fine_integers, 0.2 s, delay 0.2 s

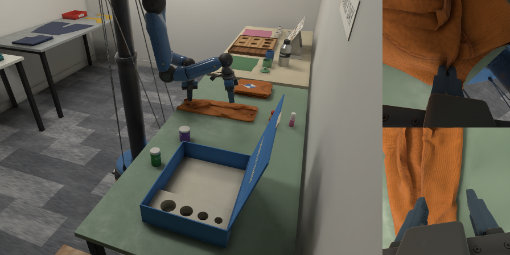R 476 -274 127, 20 -4 -98, -18 -98 0, 60. L 252 -74 26, 0 -7 -100, -100 -8 0, 3. Base. Camera 157 -1697 881, 5 83 -55, 100 -7 -1
47645,-27438,12748,30957,-2733,3239,6003,25238,-7437,2630,22761,-20928,763,274,0,0,0

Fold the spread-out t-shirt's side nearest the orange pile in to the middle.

47641,-27414,12767,30958,-2733,3235,6003,25381,-7052,3609,22669,-21024,759,0,3,3,1
